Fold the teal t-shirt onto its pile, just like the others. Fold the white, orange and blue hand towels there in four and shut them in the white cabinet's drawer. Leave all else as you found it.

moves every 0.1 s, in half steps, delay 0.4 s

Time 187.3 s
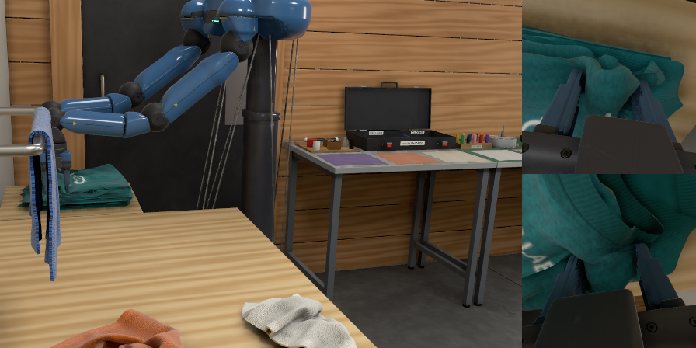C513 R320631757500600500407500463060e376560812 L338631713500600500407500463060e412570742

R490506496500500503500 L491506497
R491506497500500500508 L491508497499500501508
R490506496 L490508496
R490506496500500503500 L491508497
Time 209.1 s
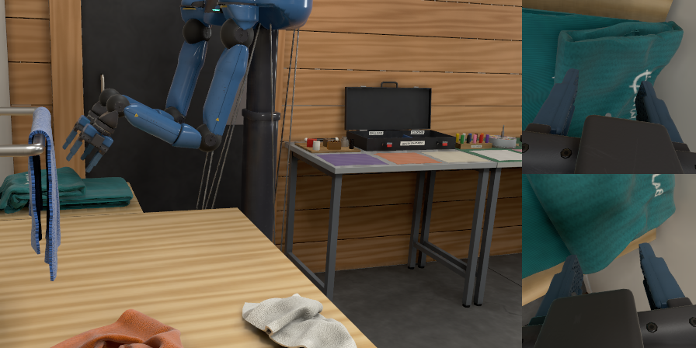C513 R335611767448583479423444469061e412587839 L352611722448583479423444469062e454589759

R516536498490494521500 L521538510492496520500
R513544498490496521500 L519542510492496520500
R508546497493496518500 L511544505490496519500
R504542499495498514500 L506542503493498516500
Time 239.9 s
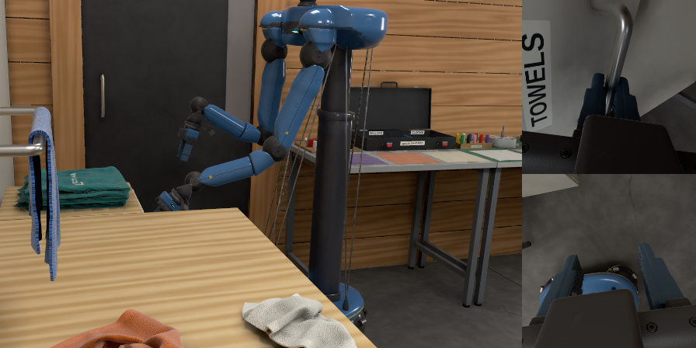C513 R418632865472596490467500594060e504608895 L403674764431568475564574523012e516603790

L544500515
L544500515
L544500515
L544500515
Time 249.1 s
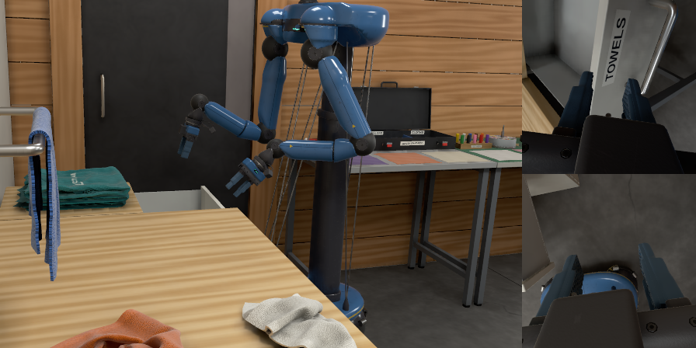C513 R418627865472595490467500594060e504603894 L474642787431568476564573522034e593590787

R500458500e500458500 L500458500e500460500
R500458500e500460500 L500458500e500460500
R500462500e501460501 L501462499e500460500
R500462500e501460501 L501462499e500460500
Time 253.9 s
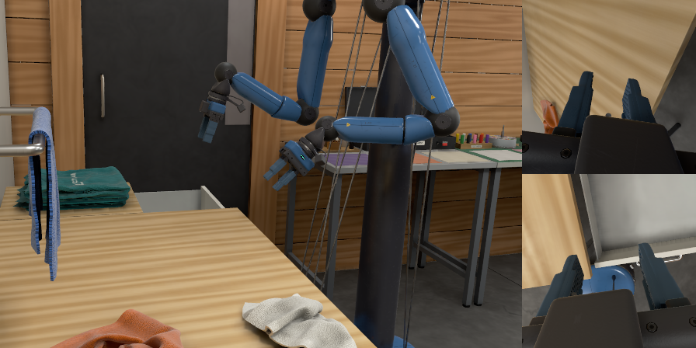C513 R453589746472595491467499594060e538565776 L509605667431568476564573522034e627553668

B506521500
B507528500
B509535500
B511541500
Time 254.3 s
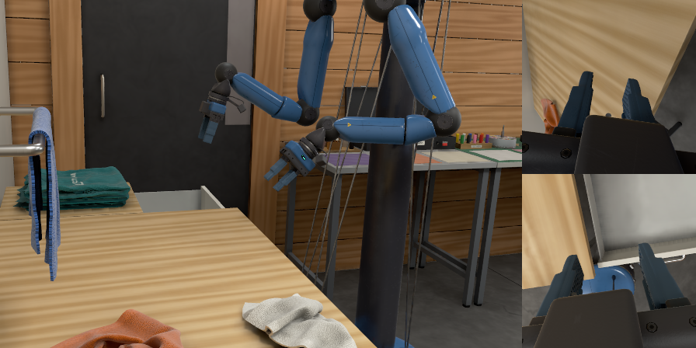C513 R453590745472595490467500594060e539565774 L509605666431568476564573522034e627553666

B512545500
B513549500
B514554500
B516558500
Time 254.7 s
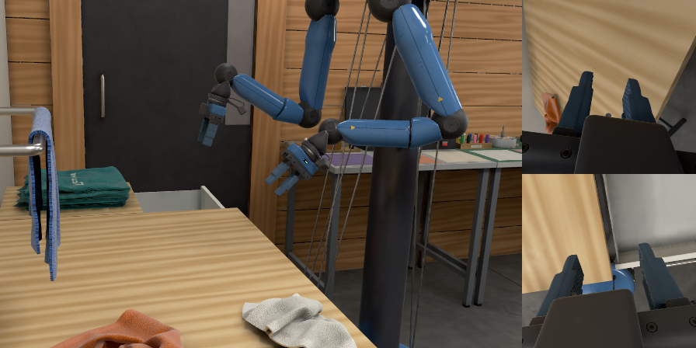C513 R454590731472595490467500594060e540565762 L510605652431568476564573522034e628553654

B516561500
B517564500
B518566500
B518567500
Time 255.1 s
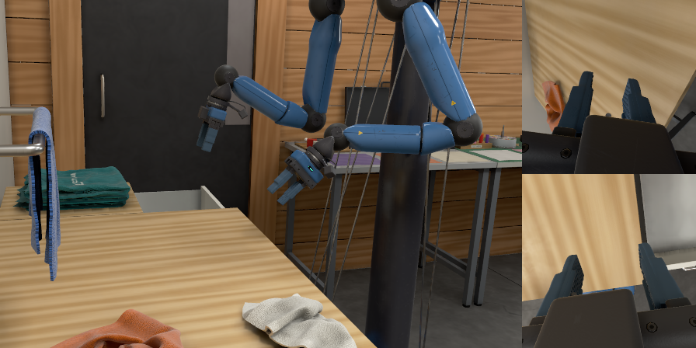C513 R456590704472595490467500594060e542565732 L512605625431568476564573522034e630553624

B518567500
B518567500
B517565500
B516564500
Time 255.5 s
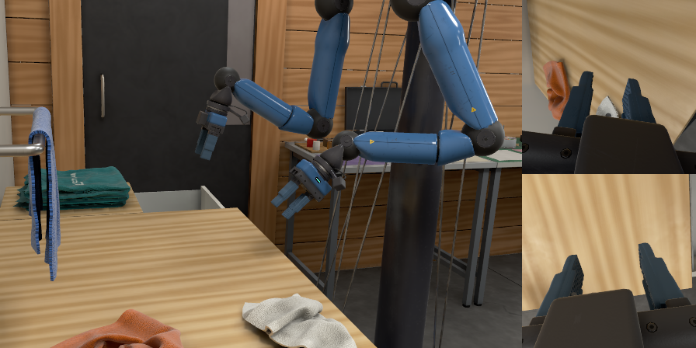C513 R458590677472595490467500594060e544565710 L514605598431568476564573522034e632553602

B516562500
B516558500
B515554501
B513550501
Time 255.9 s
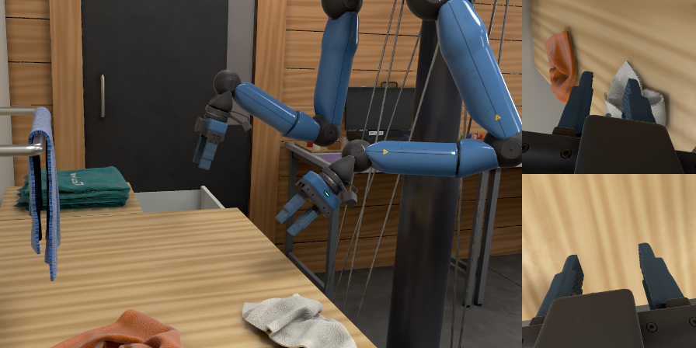C513 R461590642472596490467500594060e547565672 L517605564431568476564573522034e635553564

B512545500
B511539500
B509533500
B507527500
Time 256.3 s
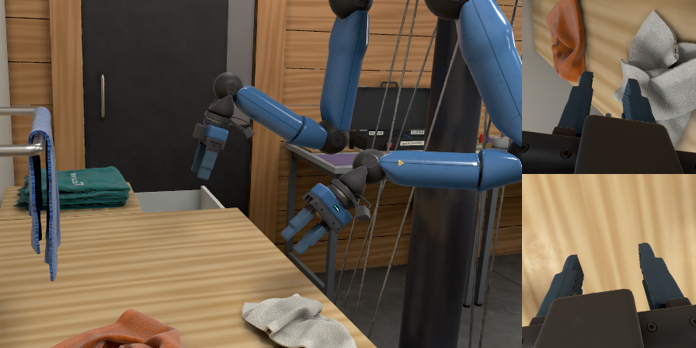C513 R463590616472596491467499594060e548565646 L519605538431568476564573523034e637553538

B505521500
B504514500
B502507500
hold
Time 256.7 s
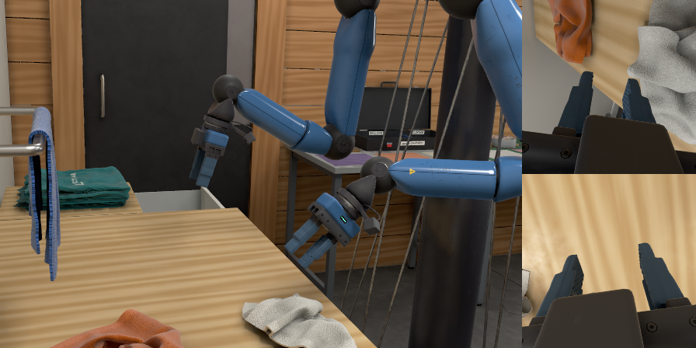C513 R464590600472596491467499594060e550565630 L520605522431568476564573523034e638553522

hold
hold
hold
hold
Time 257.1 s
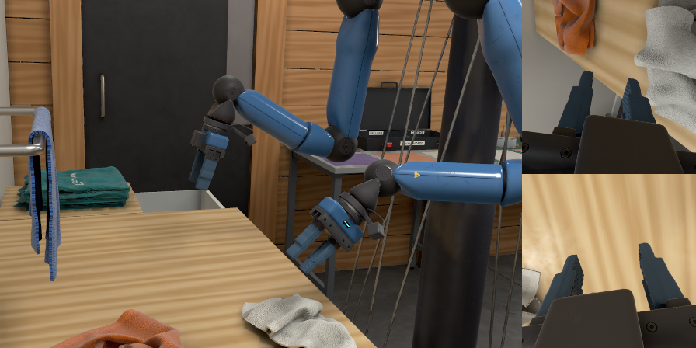C513 R464590596472596491467499594060e550565626 L520605518431568476564573523034e639553518

L500500497501500501540
L496494496506494503540
L491488492513488504540
L486480489518482507540
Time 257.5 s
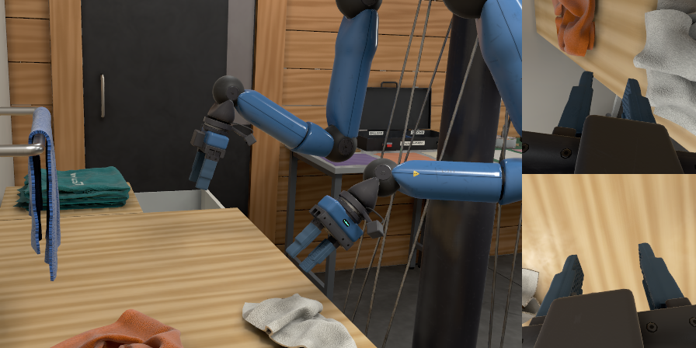C513 R464590597472595490467500594060e550565626 L520605519431568476564573522034e639553518

L483476486521476510540
L481476482524474510540
L483476480526474511526
L483476480526474511500
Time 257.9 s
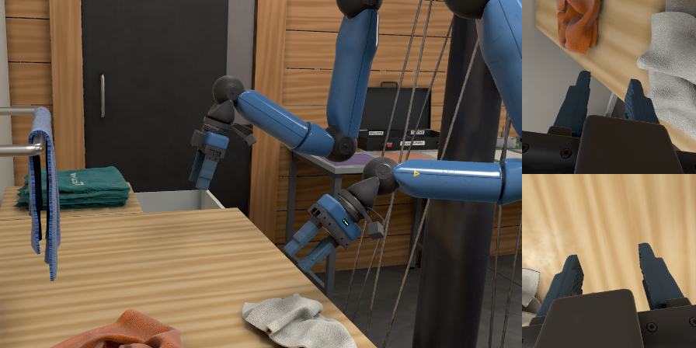C513 R464590597472595490467500594060e550565626 L518602516431568476559573534053e638553521

L481476482524474510500
L481474482524474510500
L481474482526474511500
L481476482526474511500
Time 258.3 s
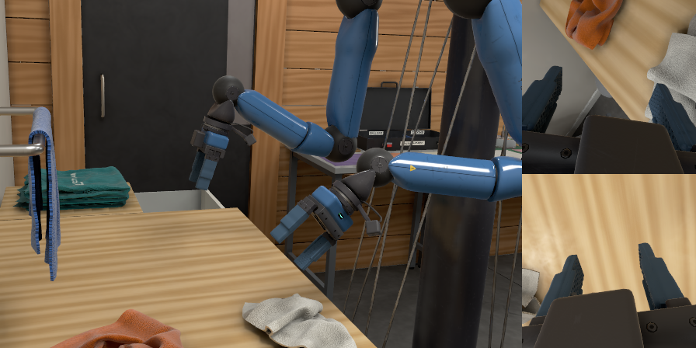C513 R464590597472595490467500594060e550565626 L514597512430567475544568559093e635555526

L483476483524474510500
L483474483524474510500
L481476482526474511500
L481474482526476511500
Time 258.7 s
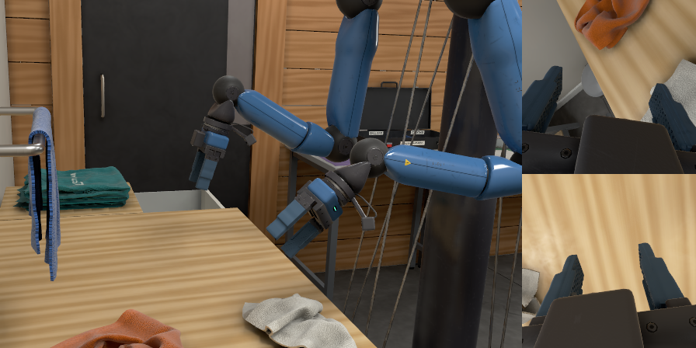C513 R464590597472595490467500594060e550565626 L510591508430566474525557578093e631557530

L481474482524476510500
L481476482524474510500
L483476483526474511500
L481474482526474511500
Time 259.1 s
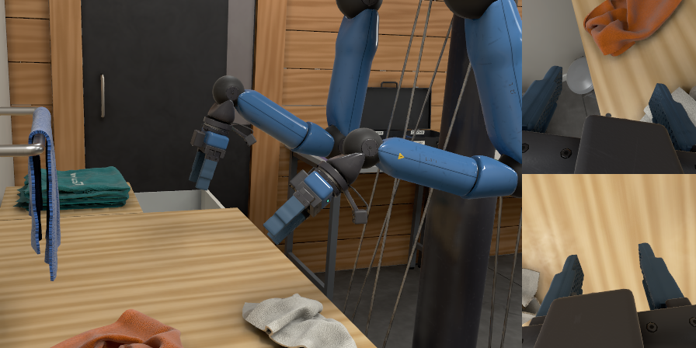C513 R464590597472595490467500594060e550565626 L506586504430566473504541591093e626559531

L481474482524474510500
L481476482524474510500
L483478483524476510500
L486482486520480508500
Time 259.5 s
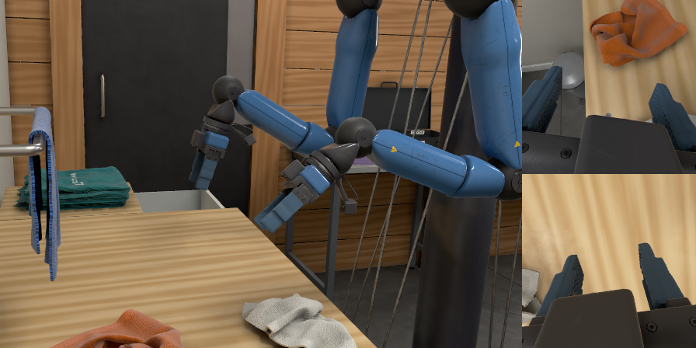C513 R464590597472595490467500594060e550565626 L502580500430566472482522596093e619562532

L490484490514486505500
L494492494509492503500
hold
hold
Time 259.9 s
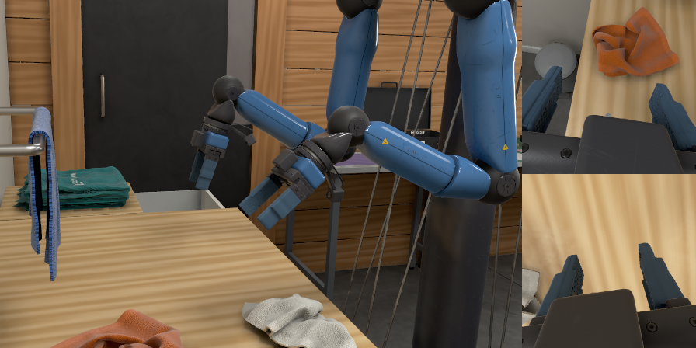C513 R464590597472595490467500594060e550565626 L498576497431566471466505594093e614563532

hold
hold
hold
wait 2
R508502494500492500534 L507506504499508496500
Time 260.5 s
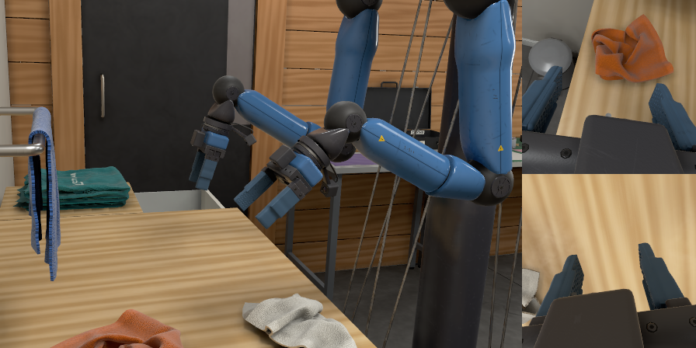C513 R464590597472595490467500594060e550565626 L497575496431566471461500592093e611564531

R517506486501484499500 L513512507497516492500
R527510478503476497500 L520518508496524487500
R532514473504468499500 L526522511494530483500
R533514471504466499500 L527524512495534482500
R533514471503468497500 L526524511495534482500
R535514473503468497500 L527524509494532480500
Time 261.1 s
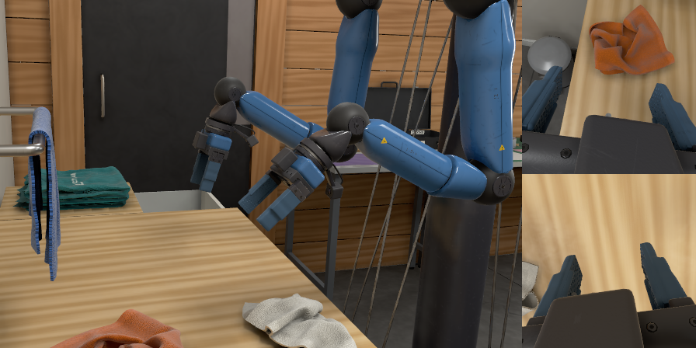C513 R468591594474596488456499590078e552566627 L500577497432570477472504596093e612563533

R535514473503466497500 L528524511494532480500
R533514471503466497500 L528524511495534482500
R535514473503468497500 L527524509495534482500
R535514473503468497500 L528524511494532480500
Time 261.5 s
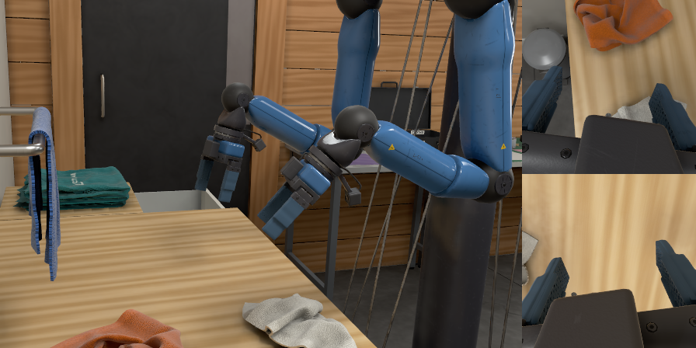C513 R475594588479597485435497576094e555566628 L506583500439579491498510599093e611563535

R533514471503466497500 L530524509494532480500
R532514473503466497500 L530524509495532482500
R534512474503468497500 L530524509495532482500
R535512473503468497500 L530524509495532482500
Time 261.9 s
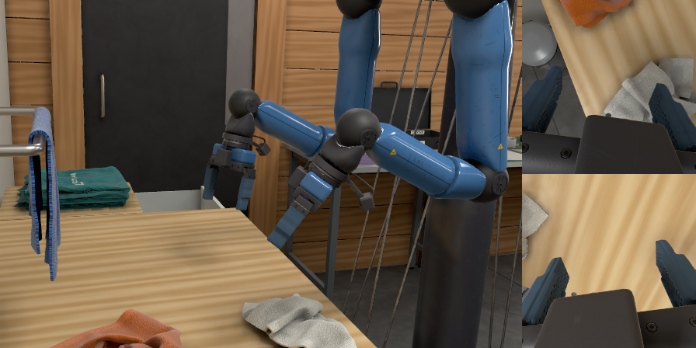C513 R482597582484597483419497559094e557566629 L511588502448585501522512597093e610564535

R535514473503466497500 L528524508494532483500
R535514473503466497500 L530524507493534482500
R534514474503468497500 L531522508494534480500
R534514474504468499500 L531522508495532482500
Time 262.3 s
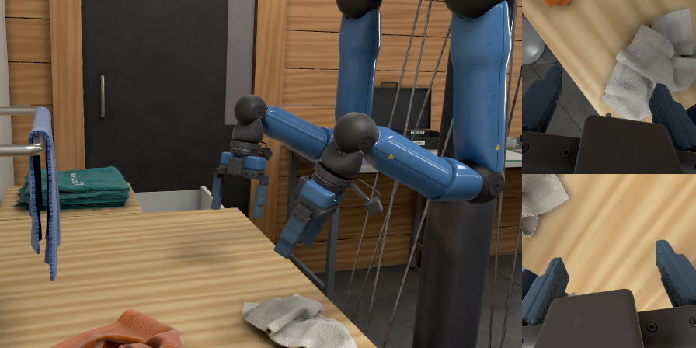C513 R490601575491598482406498533094e558566630 L519594505464593510550510586093e607564535

R534512474504468499500 L530522507495530482500
R528510480503474497500 L526518505496526485500
R520508486500480497500 L518512504497520489500
R511504491 L509506503498510493500
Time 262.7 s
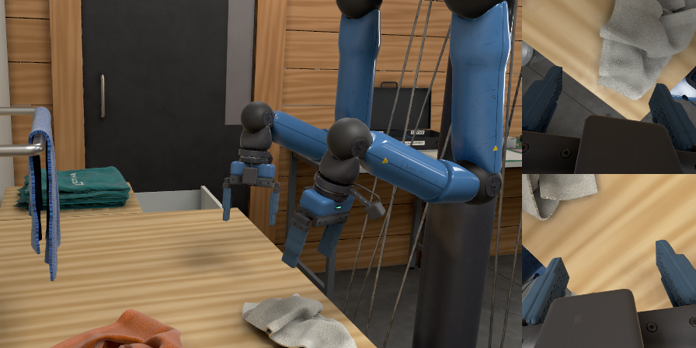C513 R497604570497599483401499511094e558566630 L525598506478597512569506572093e606564534

R503500497500498500500
R500500500 L500500500
hold
R500500500500498500460
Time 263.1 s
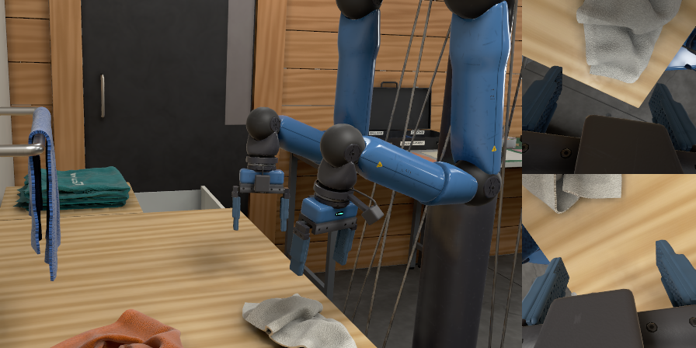C513 R503606566501599485400500493094e558566629 L530602507491599512581500558093e605565533

R500506494501490501460
R498512490501482501460
R496516485504472501500
R495522482506464503460
R497524480504462504500
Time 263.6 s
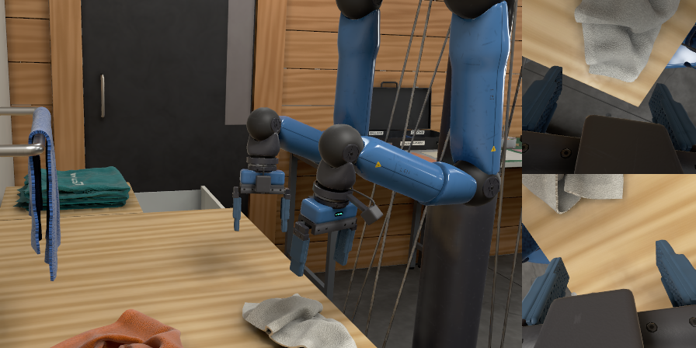C513 R503606566501599485400500491094e557566629 L530602507491599512581500558093e605565533

R495522479503462503500
R497522480503464503500
R497522480504464504500
R495524482504462504500
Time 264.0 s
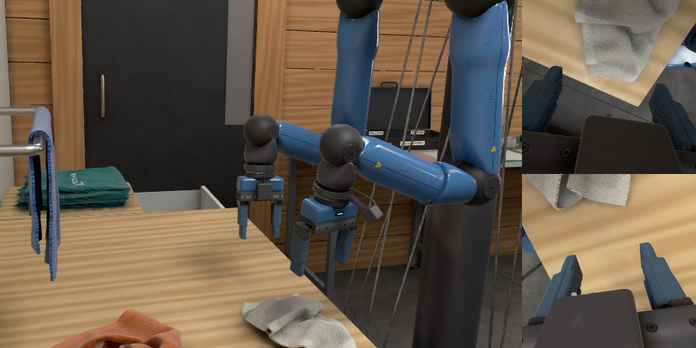C513 R502611562502599489405499468050e554566626 L530602507491599512581500558093e605565533

R494522480503462503500
R494522480504462501500
R494524480504462504500
R497524480504464504500
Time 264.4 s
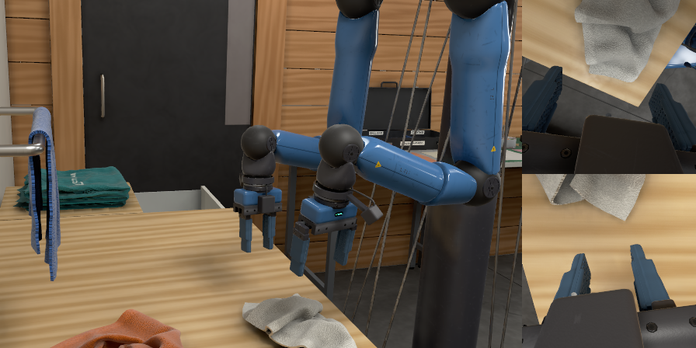C513 R501616557503600493419498442045e551565622 L530602507491599512581500558093e605565533

R497524480504464504500
R497528480503462503500
R498536482503462503500
R500550480503462503500
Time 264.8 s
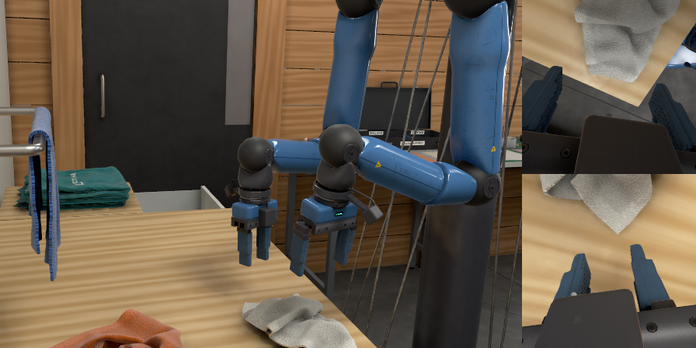C513 R500621553502600497439499421045e548565617 L530602507491599512581500558093e605565533

R501560482501464501500
R504556484500470500500
R505546489499476499500
R503524494
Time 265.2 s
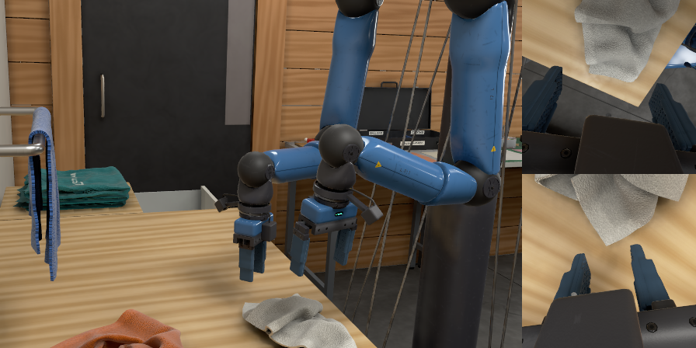C513 R499629549500600500465500406045e545564613 L530602507491599512581500558093e605565533

R500506500499496501500
hold
hold
hold
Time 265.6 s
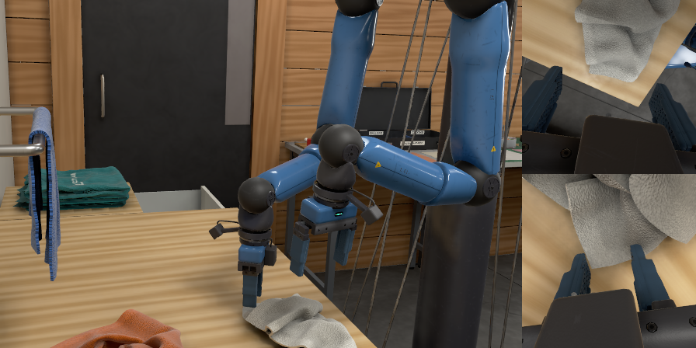C513 R500640546501600501486501401045e544563609 L530602507491599512581500558093e605565533

R500500500
R500502500
hold
R500502500
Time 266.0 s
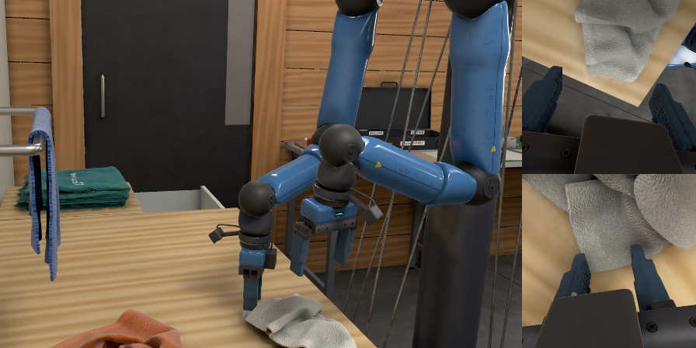C513 R500641546500600500486500401045e544563610 L530602507491599512581500558093e605565533

hold
hold
R500502500
R500502500500500500493
hold
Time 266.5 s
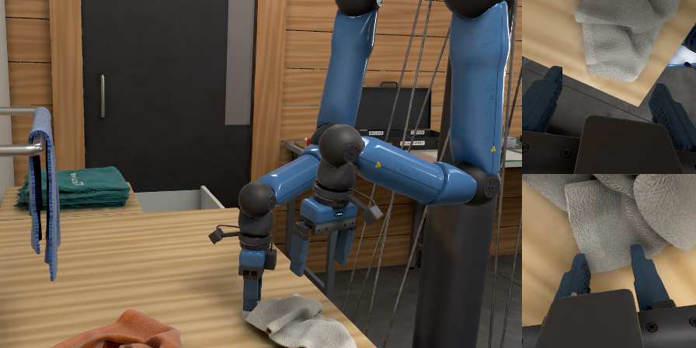C513 R500641546500600500486500401045e544563610 L530602507491599512581500558093e605565533

hold
hold
hold
R500502500
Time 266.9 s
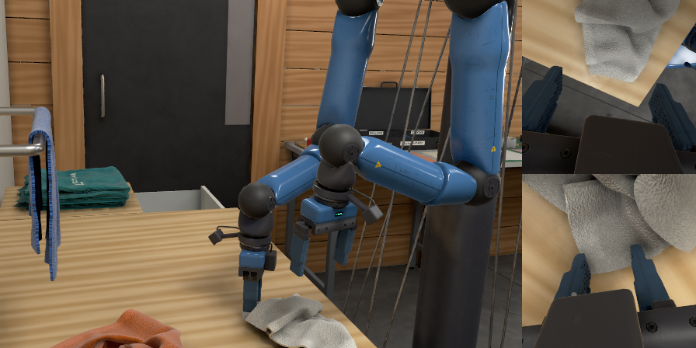C513 R500642546500600500486500401045e544563609 L530602507491599512581500558093e605565533

R500502500500500500494
R500502500
R500502500500500500494
hold
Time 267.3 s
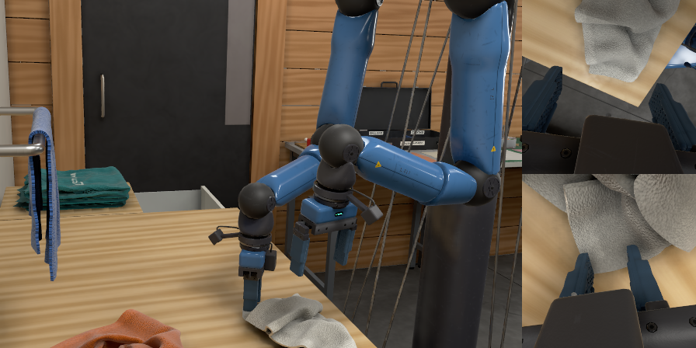C513 R500642546500600500486500401038e544563609 L530602507491599512581500558093e605565533

R500500500500500500494
R500502500
R500502500500500500494
hold
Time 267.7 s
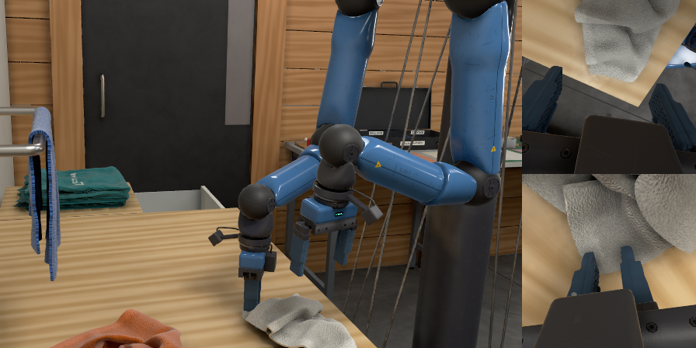C513 R500642546500600500486500401026e544563609 L530602507491599512581500558093e605565533

R501500499500500500486
hold
R500500500
R500502500
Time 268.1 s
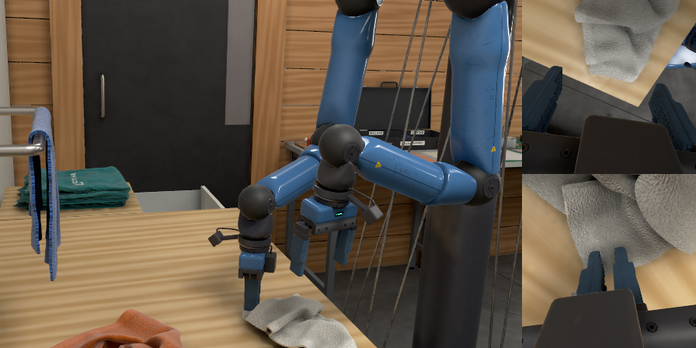C513 R500643546500600500486500401014e544563609 L530602507491599512581500558093e605565533

hold
R500502500
hold
hold
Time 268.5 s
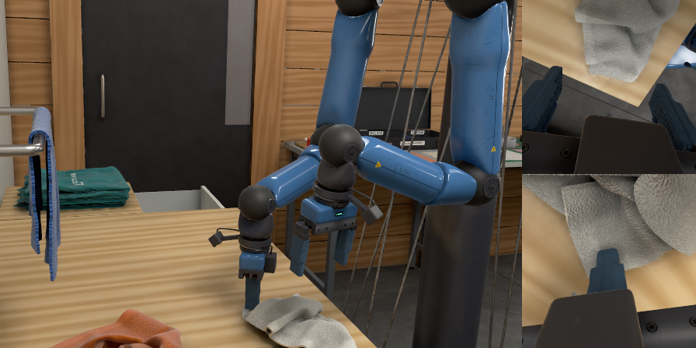C513 R500643545500600500486500401000e543563609 L530602507491599512581500558093e605565533

hold
R500496500
R500492500500502500500
R500494500
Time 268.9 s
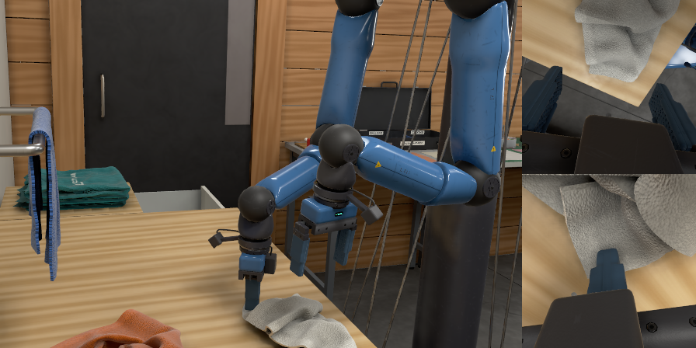C513 R500643545500600500486500401000e543563609 L530602507491599512581500558093e605565533

hold
hold
hold
hold
R500498497
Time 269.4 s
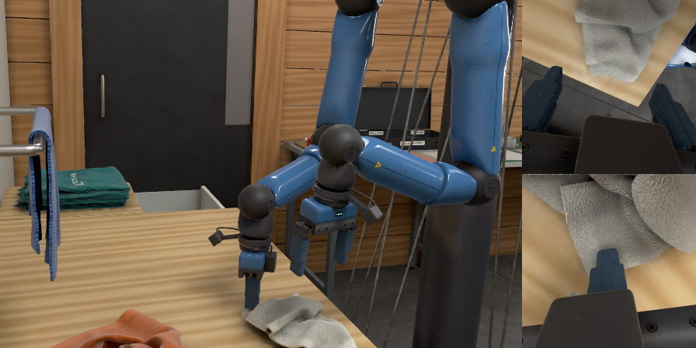C513 R500642545500600500485500401000e544563609 L530602507491599512581500558093e605565533

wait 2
R500500500
hold
R500500500500500500540
R500500500500500500540
R500500500500500500540
R500500500500500500540
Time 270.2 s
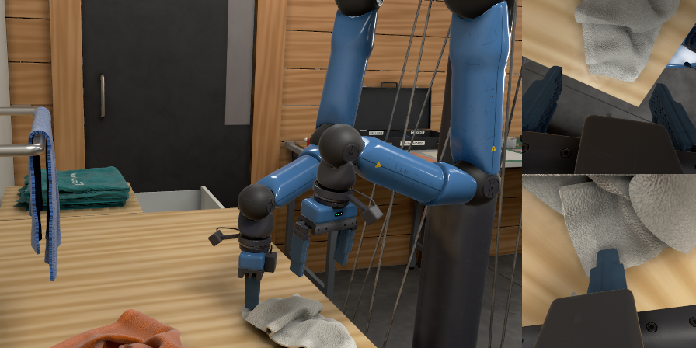C513 R500642545500600500485500401000e543563609 L530602507491599512581500558093e605565533

R500498500500500500540
R500498500499500499540
hold
R500500500500500500500
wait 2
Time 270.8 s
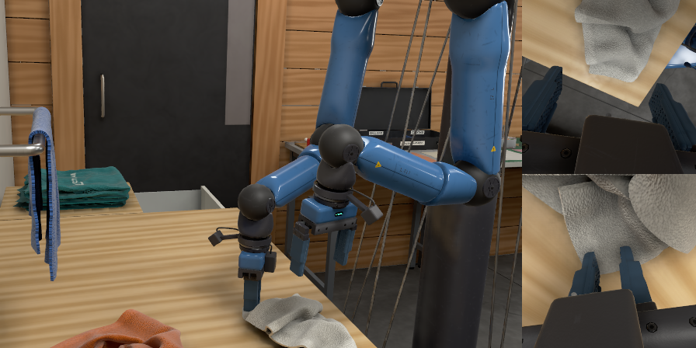C513 R500642545500600500485500401039e543563609 L530602507491599512581500558093e605565533

R500502500
R500504500
R500506500
R500508500
R501508501
